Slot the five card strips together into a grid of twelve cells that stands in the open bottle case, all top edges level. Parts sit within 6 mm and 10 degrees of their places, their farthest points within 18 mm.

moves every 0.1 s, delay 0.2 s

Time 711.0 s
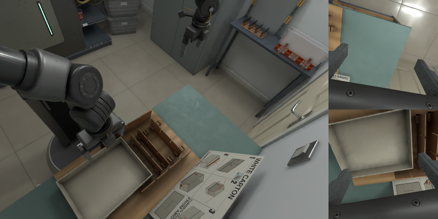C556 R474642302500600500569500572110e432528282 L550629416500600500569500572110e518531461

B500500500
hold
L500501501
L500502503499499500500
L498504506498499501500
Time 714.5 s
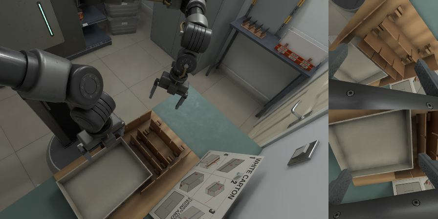C556 R474642302500600500569500572110e432529282 L523653357478596481596518476110e541580431

L502495495501505496500e503492489
L501496497e502492494
hold
hold
hold
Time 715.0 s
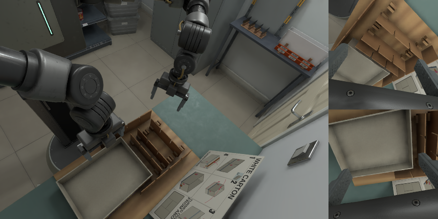C556 R474642302500600500569500572110e432528282 L524650354484598485594510466110e542574424

hold
L500500500
R500503500 L500503500
R500509500e500509500 L500509500e500509499
R500517500e500518500 L500517500e500518499
R500525500e500525500 L500525500e500525499
R500530500e502528499 L500530500e500528499
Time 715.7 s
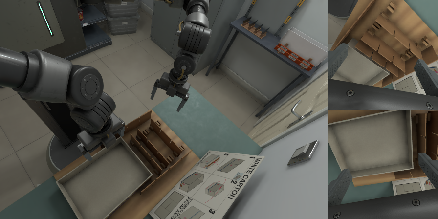C556 R474644302500600500569500572110e432530282 L524651354484598485594510466110e542575424

R500528500e502526500 L500528500e500526499
R499524500e501523500 L500524500e500523499
R499520499e499520500 L500519500e500520499
R499519500e499520500 L499519500e500521499
R500521500e499522500 L499521500e500522499
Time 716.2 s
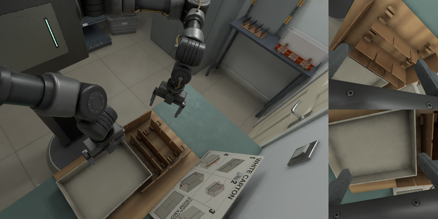C556 R474656302500600500569500572110e433542282 L524664354484598485594510466110e542587423

R500523500e500524500 L500524500e500524499
R500524500e500524500 L501524500e500523499
R500521500e499522500 L500521500e500522499
R500516500e497518501 L499515500e500519500
L499508500
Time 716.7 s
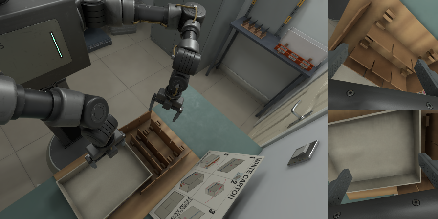C556 R474667302500600500569500572110e432553282 L524675354484598485594510466110e542598423

R499502500
hold
hold
hold
R500499500503504501460e498506488 L498501497500506499460e501495494
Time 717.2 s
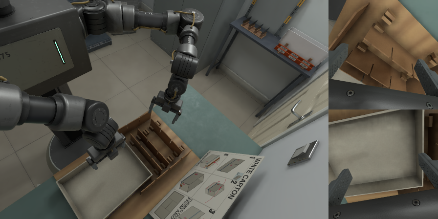C556 R474671302500600500569500572110e432557282 L524679354484598485594510466110e542602424

R499498500507510503460e495512475 L496501492500512498460e501489487
R498495499513519506460 L494501484499523497460e502483476
R497494497518526508460 L492503477498531496460e502485470
R496492497522531510460 L490503473498538495460
R497491498524532511460 L489503473497540494460
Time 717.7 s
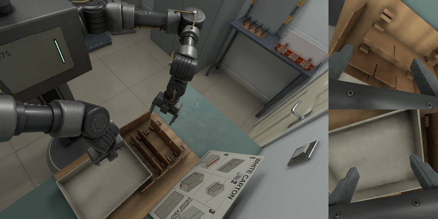C556 R474670302498600506575498566084e430561275 L523679352484598486590508457096e542599419

R498489498524533512500 L489502472497541494460
R498489498525532513500 L489502473498541494473
R499488498525531513500 L489500472499541494500
R499488497524530514500 L490499472499541494500e493490459
R500487497524530515500 L490497472499541494500e489480458
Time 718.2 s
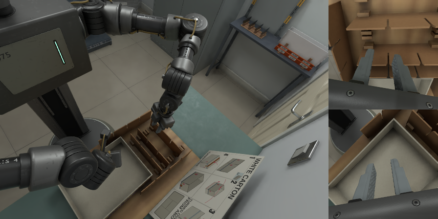C556 R473665301496588548599498513026e418574253 L518681338486599492541499409026e541596400

R500487498525529515500 L490496473499541494500e486476458
R501488497525529516500 L490494473499541494500e484478459
R501487496525529517500 L490494472500541494500e483482461
R501487494525528518500 L491495475500537495500
R502487494525527519500 L493497477500533495500
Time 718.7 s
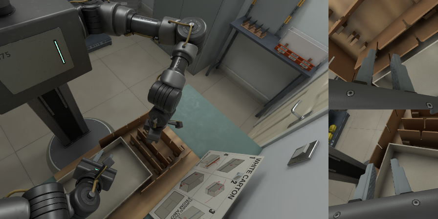C556 R473659300510561578592525469026e402594237 L513679325492600498473497404026e535588380

R502486494526526519500 L494504483500526496500
R503487494526525520500 L496511488500519497500
R502487492527525520500 L498516494499510498500
R503487492528524521500 L499516497499504499500
R502488491528524521500 L500512500500501500500
